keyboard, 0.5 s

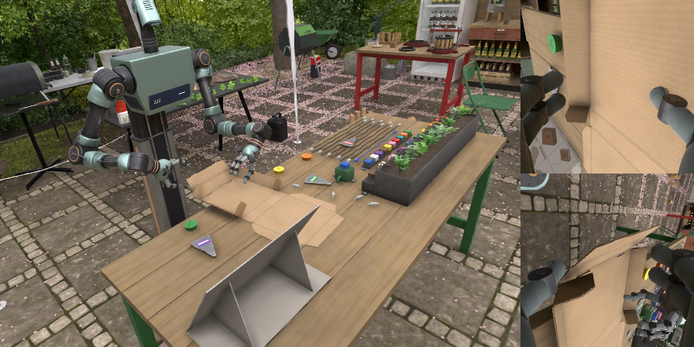R -402 719 1340, 48 62 62, 31 -78 55, 79, tips 0 -49 146, 12 47 147, -12 47 147. L -148 745 1343, -48 66 -58, 42 75 51, 80, tips 0 49 146, 12 -48 147, -12 -48 147. Base. Camera 832, -4 48 88, 100 8 0

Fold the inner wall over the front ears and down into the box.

R> d5 r8 s14 k15 q14 l5 z47 thumb 0 -17 0 index 0 16 0 middle 0 16 0 L> d4 r28 w71 k3 e9 l8 z46 thumb 0 18 0 index 0 -16 0 middle 0 -16 1
